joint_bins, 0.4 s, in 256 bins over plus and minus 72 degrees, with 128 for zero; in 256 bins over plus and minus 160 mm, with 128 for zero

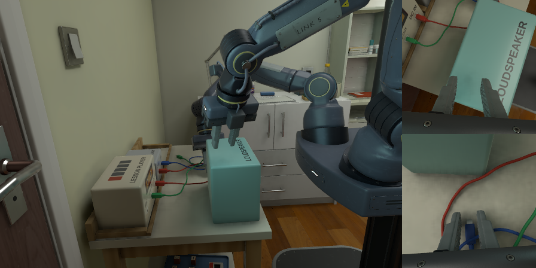R joints 29 65 50 94 131 -50 -61, 484 -54 774, -8 48 -87, 99 16 -1, 21. L joints 2 17 0 102 5 54 100, 462 182 960, 12 -41 -91, -96 -28 0, 32. Torso joints 453. Base. Camera 513 771 1176, 0 -95 -31, -100 1 -5

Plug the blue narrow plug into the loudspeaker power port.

131 129 128 127 128 127 125 48 128 128 128 128 128 128 128 74 128 128 128 128
